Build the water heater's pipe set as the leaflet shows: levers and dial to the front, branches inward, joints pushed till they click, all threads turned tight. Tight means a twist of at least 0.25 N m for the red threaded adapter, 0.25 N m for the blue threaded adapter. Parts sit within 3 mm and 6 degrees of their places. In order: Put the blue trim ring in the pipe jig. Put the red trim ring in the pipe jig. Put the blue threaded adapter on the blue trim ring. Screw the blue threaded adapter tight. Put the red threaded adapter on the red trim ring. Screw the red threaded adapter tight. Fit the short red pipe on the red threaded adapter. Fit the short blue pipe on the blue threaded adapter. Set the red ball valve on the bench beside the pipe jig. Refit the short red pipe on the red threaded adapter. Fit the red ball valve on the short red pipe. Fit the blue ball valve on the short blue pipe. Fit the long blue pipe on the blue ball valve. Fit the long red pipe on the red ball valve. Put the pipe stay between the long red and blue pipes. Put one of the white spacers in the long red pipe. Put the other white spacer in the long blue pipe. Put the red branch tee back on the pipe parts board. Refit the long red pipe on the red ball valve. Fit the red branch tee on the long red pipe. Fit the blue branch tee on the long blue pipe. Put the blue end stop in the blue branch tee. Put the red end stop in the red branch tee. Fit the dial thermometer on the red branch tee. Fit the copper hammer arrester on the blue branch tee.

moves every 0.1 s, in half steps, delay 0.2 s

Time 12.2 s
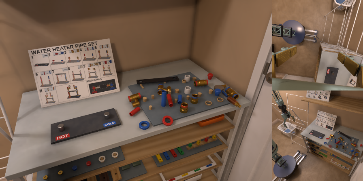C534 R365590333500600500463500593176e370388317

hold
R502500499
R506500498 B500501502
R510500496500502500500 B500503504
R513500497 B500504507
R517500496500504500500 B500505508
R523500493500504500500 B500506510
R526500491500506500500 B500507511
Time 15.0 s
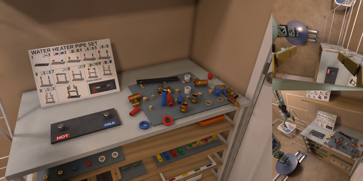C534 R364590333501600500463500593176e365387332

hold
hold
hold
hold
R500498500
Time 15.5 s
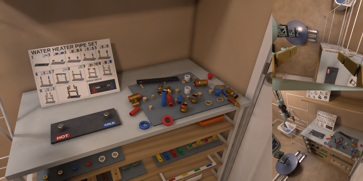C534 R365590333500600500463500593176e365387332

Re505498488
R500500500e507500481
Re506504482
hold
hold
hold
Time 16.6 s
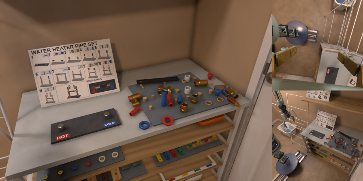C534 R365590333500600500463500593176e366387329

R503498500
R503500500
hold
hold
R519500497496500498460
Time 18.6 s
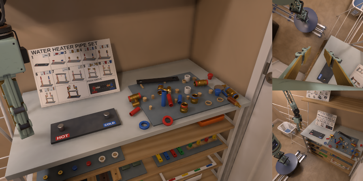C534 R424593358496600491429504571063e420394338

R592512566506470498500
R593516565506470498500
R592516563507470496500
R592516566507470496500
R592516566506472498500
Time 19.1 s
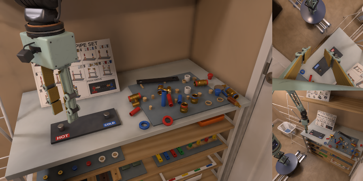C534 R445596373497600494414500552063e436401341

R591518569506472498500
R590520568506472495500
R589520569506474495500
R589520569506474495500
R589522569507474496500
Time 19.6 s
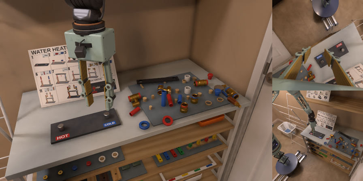C534 R469600391497600496404499528063e450411345

R586524572507476496500
R584526570505478496500
R584528573505480496500
R581530573506482495500
R577530571506484495500
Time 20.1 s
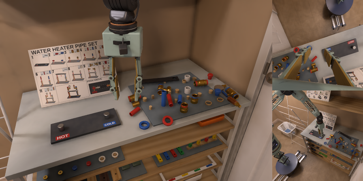C534 R492606409498600497400498507063e462426350

R565528563506486495500
R551524553506490495500
R535516538
R524512524
R512506514
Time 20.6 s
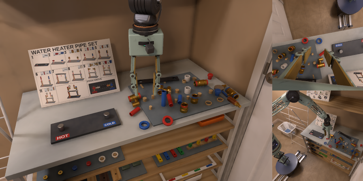C534 R507612423499600498400499496063e470441355

R502504506503500497500
hold
hold
R502500499
R502500496
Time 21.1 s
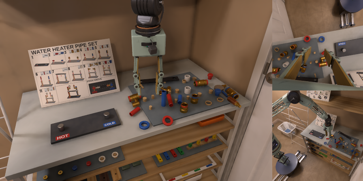C534 R509613425500600500400500496063e470442355

R508500493 B501501502
R512500490500502500500 B501502504
R517500486 B500503506
R520500480500502500500 B501504507
R527500476500504500500 B502505508
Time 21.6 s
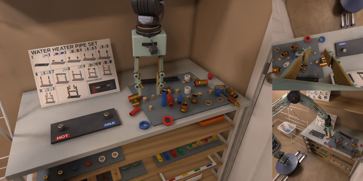C534 R509613424500600500400500496063e470442355

R535502473 B501506509
R536498469500504500500 B501507511
R541498465500506500500 B502508513
R545502461499506498500 B502508514
R547500457499506498500 B502509515
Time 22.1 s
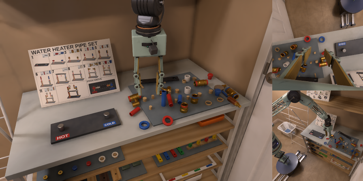C534 R510613424500600500400500497063e471440357

R549496453500506500500 B502509517
R556500452500508500500 B503510518
R559502446498508501500 B504511519
R561500442497508500500 B503512519
R562500441499508498500 B503512520
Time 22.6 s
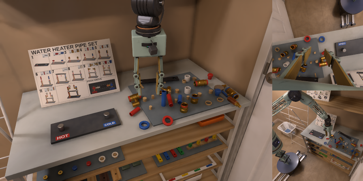C534 R510613424500600501400500497063e471438360

R564498437499508498500 B504512522
R570500434499510498500 B505512523
R570502434498510501500 B505513523
R570498431500510500500 B505514524
R570500429499510498500 B505514524
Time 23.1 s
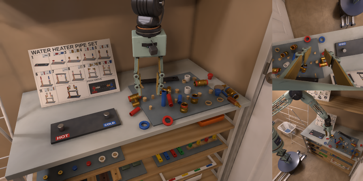C534 R509613424500600500400500497063e471435363

R570500429499510498500 B506513525
R573500429497510500500 B506513525
R576500426497510500500 B506513525
R572500424499510498500 B507513525
R572500424499510498500 B507513526
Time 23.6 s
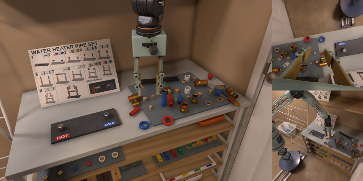C534 R509613424500600500400500497063e471433367

R571502426499510498500 B507513526
R569498427499510498500 B507513526
R572500427497510500500 B507513525
R569500427498510501500 B507512525
R568500428500510500500 B508511525
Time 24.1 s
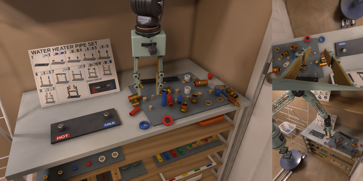C534 R509614424500600500400500497063e470431371

R565498431499510498500 B508511524
R563498432499510498500 B507511523
R559500433497508500500 B507510523
R560502435499508498500 B507509522
R557502440499508498500 B507509521
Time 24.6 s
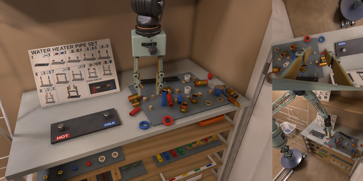C534 R509613424500600501400500497063e471429375

R551500443499508498500 B507509520
R551498446497508500500 B507508520
R548500448497508500500 B506507519
R545500451500506500500 B506507517
R539500453500506500500 B506506516
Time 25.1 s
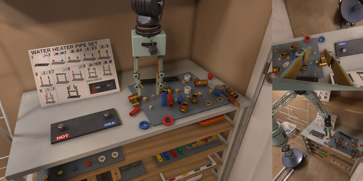C534 R509613424500600500400500496063e470428378

R538500459499506498500 B505506515
R534500463499506498500 B504505513
R527498467499504498500 B504504512
R528502471500504500500 B504504510
R523500475500504500500 B503503509
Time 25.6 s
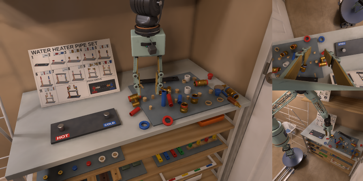C534 R509613424500600500400500496063e470427379

R519498479 B503503508
R517500483497502500500 B502502506
R511500488 B502502504
R508500493500502500500 B501501503
R503500495
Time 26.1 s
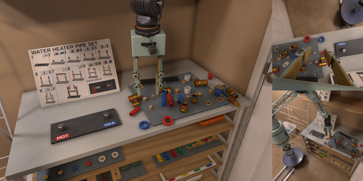C534 R509613425500600499400500496063e470427381

hold
hold
hold
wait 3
Re497502497
hold
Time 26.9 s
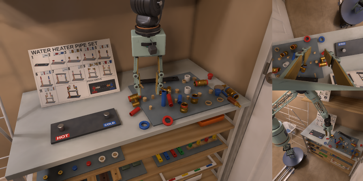C534 R509613424500600500400500496063e470427380

Re495504494
R500496500e493502492
Re493506492
Re493506492
Re493508492
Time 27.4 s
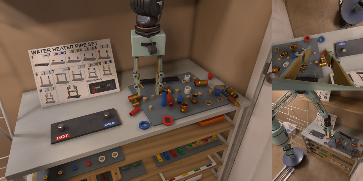C534 R509613424500600500400500496063e469427379

Re492508491
Re491510489
Re491512489
Re490512488
Re490512488
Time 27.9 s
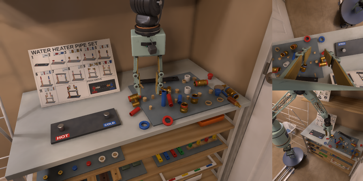C534 R509613424500600500400500496063e466430376

Re488514486
Re488514486
R500500500e488516486
Re487516485
Re487518485
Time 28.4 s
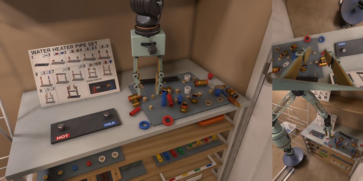C534 R509613424500600500400500496063e463433373

Re487518485
Re487518485
Re487518485
Re487518485
Re487518485
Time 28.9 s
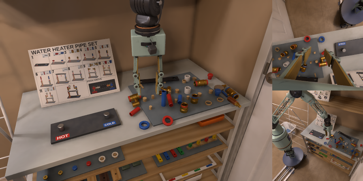C534 R509613424500600500400500496063e460437368

Re487520485
Re487520485
Re487520485
Re487522485
Re487522485
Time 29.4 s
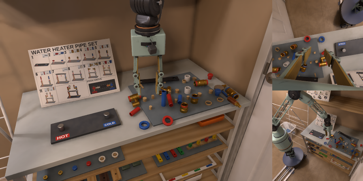C534 R509613424500600500400500496063e456442364

Re487522485
Re488522486
Re488524486
Re487524485
Re487526485
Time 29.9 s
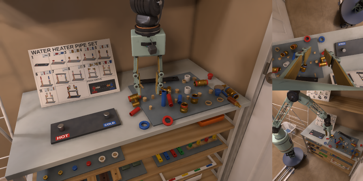C534 R509613424500600500400500496063e452447360

Re487526485
Re487526485
Re488528486
Re488528486
R500502500e488528486
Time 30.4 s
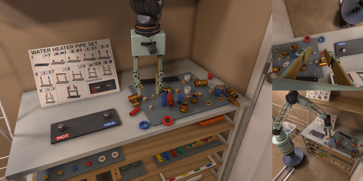C534 R509613424500600500400500496063e448453356

Re491524489
Re492522491
Re493518492
Re493518492
Re495516494
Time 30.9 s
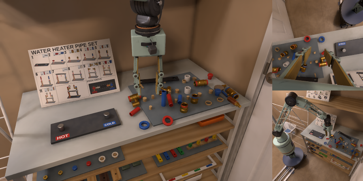C534 R509613424500600500400500496063e446459353

Re495516494
hold
Re497512497
hold
Re497510497
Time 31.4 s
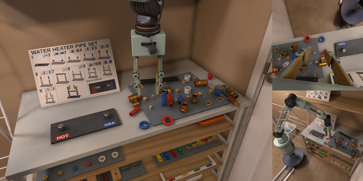C534 R509613424500600500400500496063e444462351

hold
R500502500
hold
hold
R500488497500504500500
R496478493500508500500
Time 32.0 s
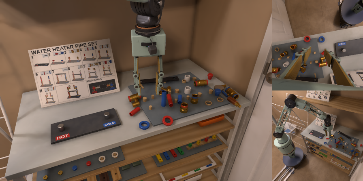C534 R509613424500600500400500496063e444463351

R493490482500516500500
R488518474500526500500
R486548465500542500500
R483564462500552500500
R486576465500556503500
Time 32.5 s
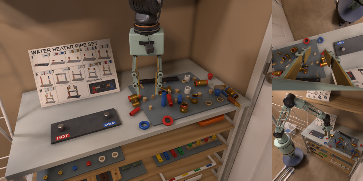C534 R507614420500600500401500512063e443461348

R487578469500556503500
R492568478500548500500
R494554484500536500500
R498540491500520500500
R499532496500508500500
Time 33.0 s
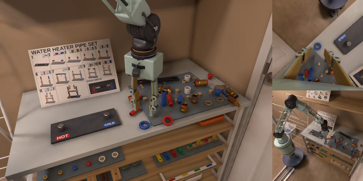C534 R504632413500600501417499556063e448465351

R498516501
hold
hold
hold
R499512498
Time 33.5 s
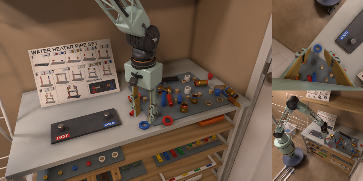C534 R504637412500600501421499561063e449467352

R499526498499502498500
R500536500
R500536500
R499530498
R499524498
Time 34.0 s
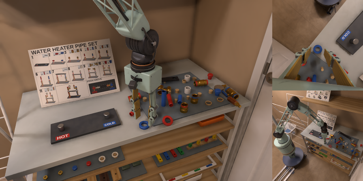C534 R504644412500600500422500562063e451470355

R500518500
R500514500
R500508500
hold
hold
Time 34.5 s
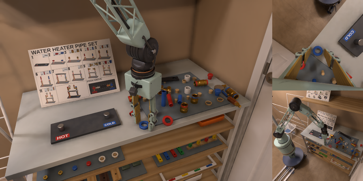C534 R503648412500600500422500562063e453473357

R500498500500500500473
hold
hold
hold
hold
hold
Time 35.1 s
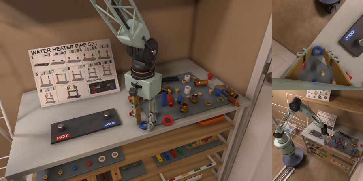C534 R503648412500600500422500562047e453473357

hold
hold
R498482501
R496462501
R478444505
R458440513
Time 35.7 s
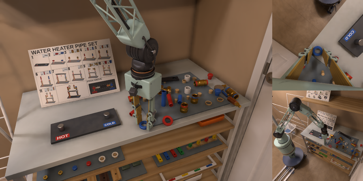C534 R503646412500600500422500562046e451470355

R429438519
R410444525498502501500
R399458529
R397468531
R396482529
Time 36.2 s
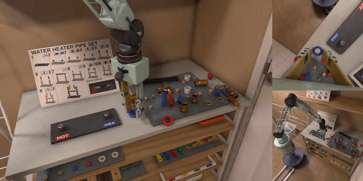C534 R484630417502600500422501563046e435460352

R403496525500502506500
R423516521
R445528516
R471534509
R489530502
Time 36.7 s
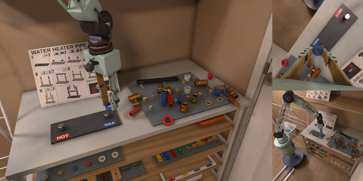C534 R463629423501600499423501564046e423457356

R497518500501500502500
R500506500
hold
hold
R498510501
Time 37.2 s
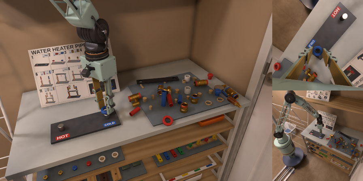C534 R461634424500600500423500564046e424459358

R497518503
R498520501
R499514498
R500512500
R500510500
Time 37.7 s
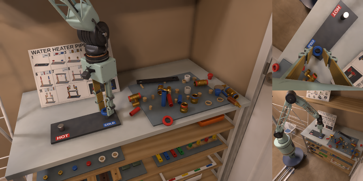C534 R461637424500600500423500564046e425461360

R500508500
R500508500
hold
hold
hold
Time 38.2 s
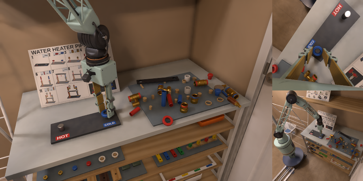C534 R461640424500600500423500564046e426462361

hold
R500504500
R500510500
R500518500
R500522500
R500520500
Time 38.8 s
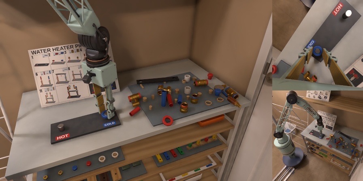C534 R461642424500600500423500564046e426463363

R500514500
R500506500
hold
hold
R500502500500502500512
hold
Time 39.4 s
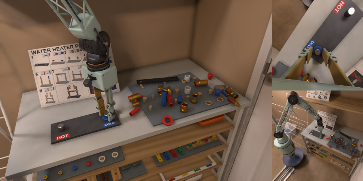C534 R461645424500600500423500564046e427464364

hold
hold
R500490500
R500476500
R504462499501498502500
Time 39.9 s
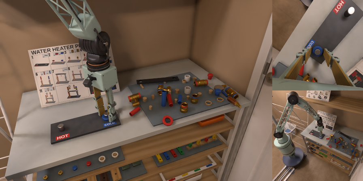C534 R461645424500600500424500564059e427464364

R510460496503496500500
R526462491507494499500
R542470485511488498500
R555476481516480497504
R558482479519476497500
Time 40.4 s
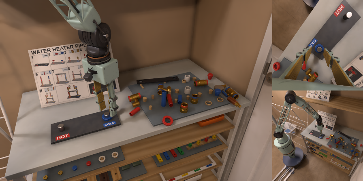C534 R467635422501600506419497559059e427459355

R558488479521476497500
R557490480521478497500
R551494482519478497500
R549494484517480496500
R547498484517480496500
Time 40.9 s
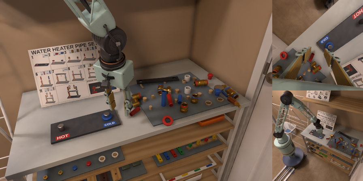C534 R480632417500597523409490541063e435455344

R545498482517482496500
R549498484517482496500
R549498484517480496500
R549500484519480497500
R554502483519478497500
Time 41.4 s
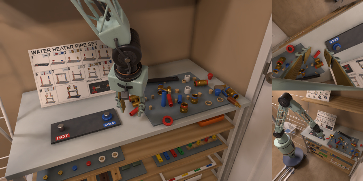C534 R493631413497593537403488522063e445456336

R561500482521476497500
R565500481524474495500
R567504479526474496500
R567504479526472496500
R571508481526472496500
